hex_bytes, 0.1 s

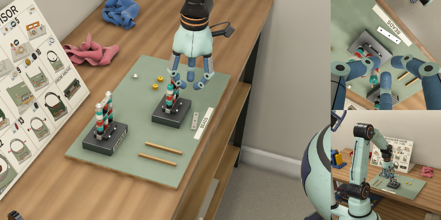R 83 681 969, 1 100 1, -10 1 -100, 19, tips 0 -18 146, 15 8 146, -15 9 146. Base. Camera 815, 2 62 78, 100 -4 0

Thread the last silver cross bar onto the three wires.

8288409248097FD631DDC800800800800800800800800800800800800
